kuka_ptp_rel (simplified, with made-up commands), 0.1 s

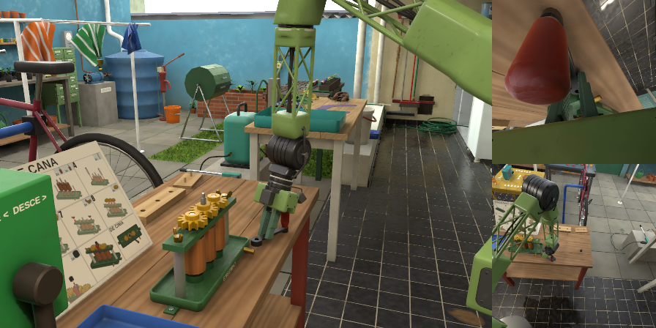R joints 7 57 121 83 22 4, 725 3 5, 3 36 -93, -100 7 0, 15. Torso joints 775. Base. Camera 59 793 524, 65 -70 -29, -73 -68 0

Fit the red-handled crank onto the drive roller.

PTP_REL {A1 0.02, A2 -0.75, A3 0.24, A4 -1.21, A5 0.08, A6 1.28}
GRIP(0.2)
